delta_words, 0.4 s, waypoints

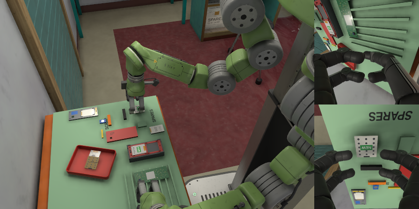R -108 797 734, -12 99 -3, 22 0 -98, 43, tips 19 -30 130, 18 29 131, -18 30 130, -18 -30 130. L -53 754 318, -30 77 57, -2 59 -81, 0, tips 0 0 147, 18 -11 108, -18 -11 109, -18 11 109. Base. Camera 1664, -1 73 68, 100 2 0

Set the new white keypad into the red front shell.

R left 1 down 22 away 1 tipaway 0 close 1t500500500i500500500m500499500r500501500 L right 0 open 1t501500500i500500500m500500500r500500500 B500500500
